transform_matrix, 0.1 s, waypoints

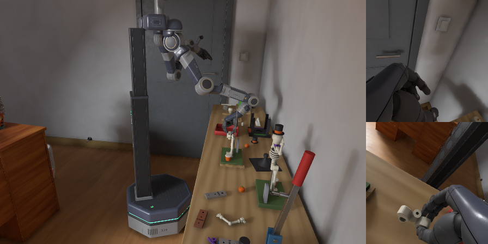R 397 -355 60, -6 -13 -99, -90 45 0, 14, tips 15 32 124, 23 60 125, 6 60 125, -10 43 56, -22 41 51. L 535 433 409, 66 -36 -65, -48 -88 1, 14, tips 15 -26 124, 15 -68 125, 7 -44 74, -10 -40 66, -22 -39 59. Base. Camera -216 -1655 648, 22 91 -35, 97 -23 1
right matrix: -0.441 -0.896 -0.061 0.397 -0.887 0.445 -0.126 -0.355 0.140 -0.001 -0.990 0.060; gripper: 0.014; thumb: 0.015 0.032 0.124; index: 0.023 0.060 0.125; middle: 0.006 0.060 0.125; ring: -0.010 0.043 0.056; little: -0.022 0.041 0.051
left matrix: 0.579 -0.475 0.663 0.535 -0.306 -0.880 -0.364 0.433 0.756 0.008 -0.655 0.409; gripper: 0.014; thumb: 0.015 -0.026 0.124; index: 0.015 -0.068 0.125; middle: 0.007 -0.044 0.074; ring: -0.010 -0.040 0.066; little: -0.022 -0.039 0.059
base: 0.000 0.000 0.000

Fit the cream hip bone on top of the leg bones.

right matrix: -0.623 -0.777 -0.095 0.392 -0.770 0.630 -0.104 -0.369 0.140 0.009 -0.990 0.079; gripper: 0.001; thumb: 0.016 0.043 0.121; index: 0.023 0.056 0.124; middle: 0.005 0.055 0.122; little: -0.021 0.041 0.051
left matrix: 0.579 -0.475 0.663 0.535 -0.306 -0.880 -0.364 0.434 0.756 0.008 -0.655 0.409; gripper: 0.015; thumb: 0.015 -0.027 0.124; index: 0.015 -0.068 0.126; middle: 0.007 -0.044 0.073; little: -0.021 -0.039 0.059
base: 0.000 0.001 0.000
